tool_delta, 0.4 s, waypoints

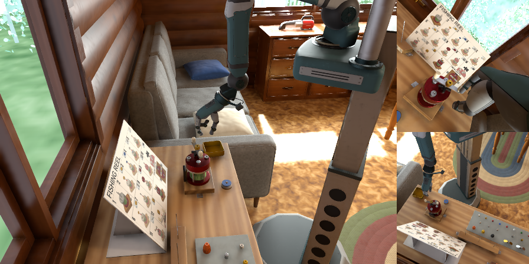R 22 624 969, -2 100 1, -99 -2 -12, 14, tips 15 27 124, 15 67 125, 6 44 74. Base. Camera 839, -1 54 84, 100 1 0

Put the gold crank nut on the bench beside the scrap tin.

R528539507500519519501t500499500i500501500m500500500 B500500500
